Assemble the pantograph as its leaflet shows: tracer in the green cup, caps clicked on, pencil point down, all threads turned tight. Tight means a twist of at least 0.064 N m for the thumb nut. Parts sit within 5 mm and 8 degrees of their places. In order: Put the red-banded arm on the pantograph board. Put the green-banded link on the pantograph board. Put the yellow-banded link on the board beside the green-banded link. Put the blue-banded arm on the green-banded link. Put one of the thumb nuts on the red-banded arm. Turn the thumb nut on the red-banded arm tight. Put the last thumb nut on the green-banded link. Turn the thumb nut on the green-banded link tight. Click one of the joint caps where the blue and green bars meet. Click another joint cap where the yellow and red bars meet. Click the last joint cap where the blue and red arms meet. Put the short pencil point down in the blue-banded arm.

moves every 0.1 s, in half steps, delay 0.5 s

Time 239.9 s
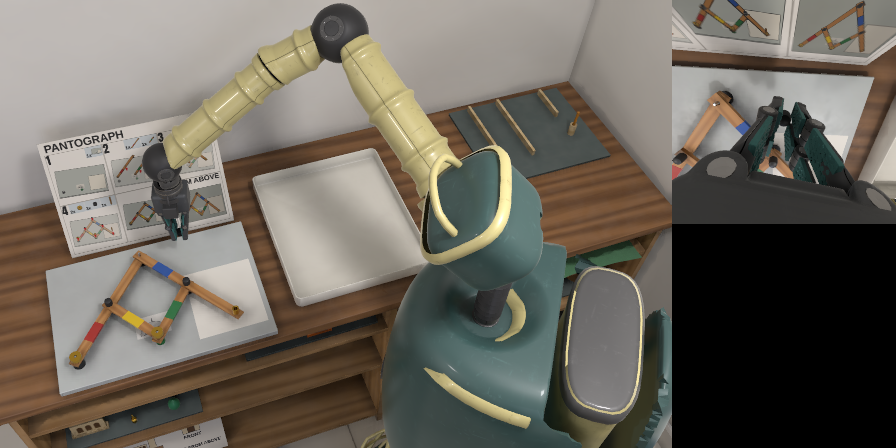C551 R408847527501600500599499515014e505724552

R464506495501488502500
R475508497501492502500
R486508498
R493506498501498502500
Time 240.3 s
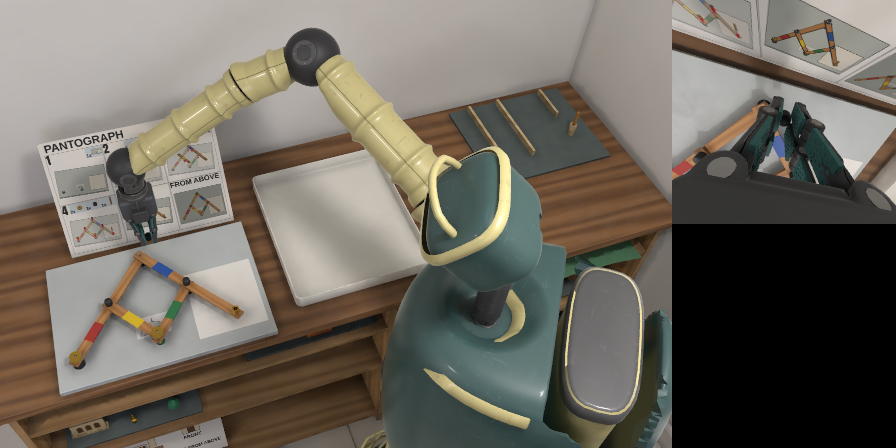C551 R390849525501600500593500536014e493733546

hold
hold
hold
hold
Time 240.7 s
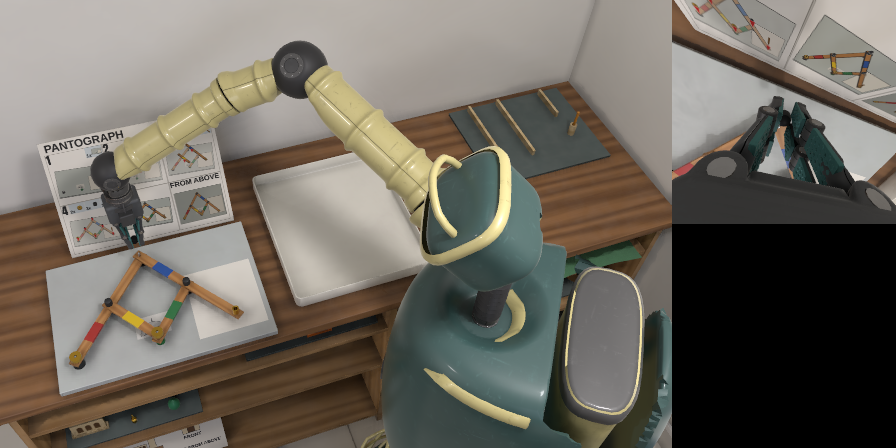C551 R384851525500600500591500542014e489737544

R500500500
hold
R501500502
hold
R502498493
R509498483499500498500
R515500473
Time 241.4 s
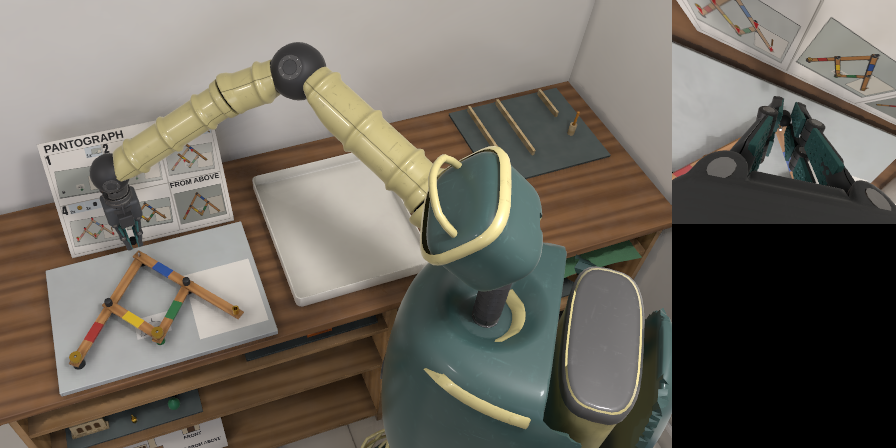C551 R384851525500600501591500542014e488737544

R516502472
R514504476
R507506487
R502508496
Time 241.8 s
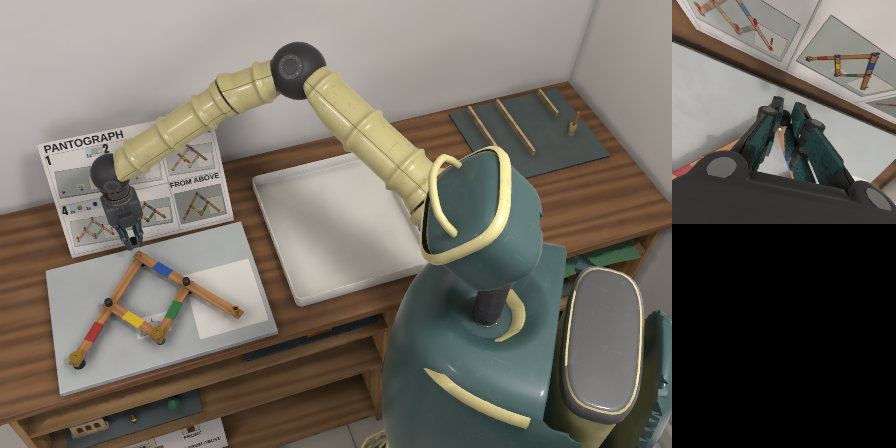C551 R385851523500600500591500542014e489736543

hold
hold
hold
R500502497e502508506
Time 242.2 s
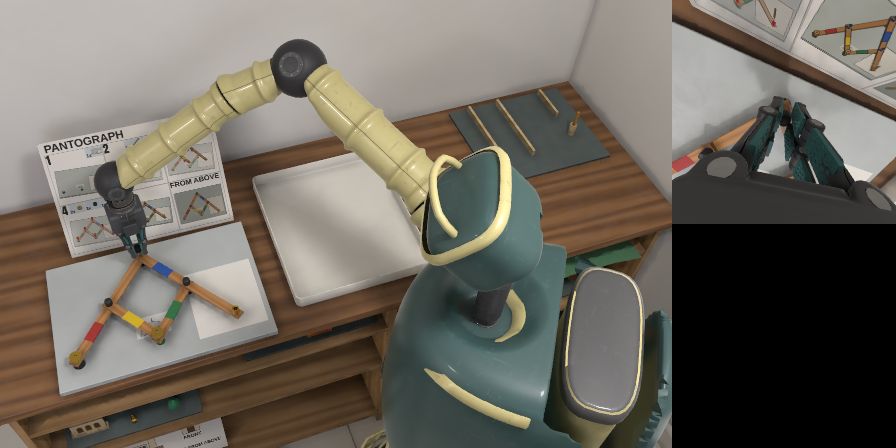C551 R387852519500600500591500542014e489734543

R500508497e503510508
R500512500e498508501
R500512500
R500514497
